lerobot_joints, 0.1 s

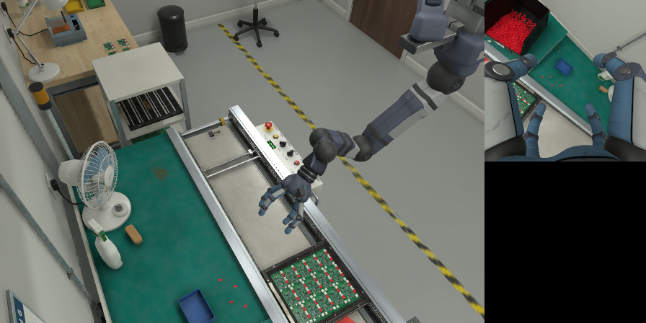R joints 9 38 94 -68 -71 154, 618 43 1189, 76 18 -63, 10 -98 -16, 116, tips 0 -66 146, 66 0 147, 0 66 147, -66 0 146. Torso joints 547. Base. Camera 1015 601 2230, -30 -58 -76, -89 46 -1
{"j1.pos": 9.4, "j2.pos": 37.7, "j3.pos": 93.8, "j4.pos": -68.1, "j5.pos": -71.0, "j6.pos": 154.2, "grip.pos": 77, "thumb_x.pos": 0.0, "thumb_y.pos": -65.9, "thumb_z.pos": 146.3, "index_x.pos": 66.1, "index_y.pos": 0.0, "index_z.pos": 146.7, "middle_x.pos": 0.0, "middle_y.pos": 66.1, "middle_z.pos": 146.7, "ring_x.pos": -65.6, "ring_y.pos": 0.0, "ring_z.pos": 146.4, "t1.pos": 546.9, "forward.pos": 0.0, "left.pos": 0.0, "turn_left.pos": 0.0}

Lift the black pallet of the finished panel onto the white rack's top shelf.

{"j1.pos": 9.5, "j2.pos": 37.5, "j3.pos": 93.9, "j4.pos": -68.1, "j5.pos": -71.0, "j6.pos": 154.2, "grip.pos": 77, "thumb_x.pos": 0.0, "thumb_y.pos": -65.5, "thumb_z.pos": 146.8, "index_x.pos": 66.4, "index_y.pos": 0.0, "index_z.pos": 146.4, "middle_x.pos": 0.0, "middle_y.pos": 66.4, "middle_z.pos": 146.4, "ring_x.pos": -66.0, "ring_y.pos": 0.0, "ring_z.pos": 146.3, "t1.pos": 546.9, "forward.pos": -0.5, "left.pos": -2.3, "turn_left.pos": 0.3}
